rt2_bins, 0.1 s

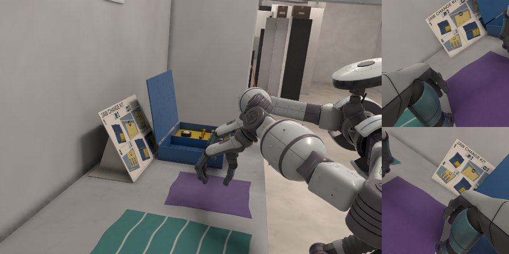R 641 44 107, 1 -1 -100, 100 0 1, 54, tips 22 20 153, 34 94 154, 9 94 155. L 646 286 110, 2 0 -100, -100 2 -2, 50, tips 21 -23 153, 34 -93 154, 9 -93 155. Base. Camera 579 1383 598, 15 -95 -27, -98 -17 8

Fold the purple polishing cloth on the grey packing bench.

0 128 128 128 128 128 128 153 128 128 128 128 127 128 128 127 128 128 128 128 128 128 128 147 128 128 128 128 128 128 128 128 128 128 128 128
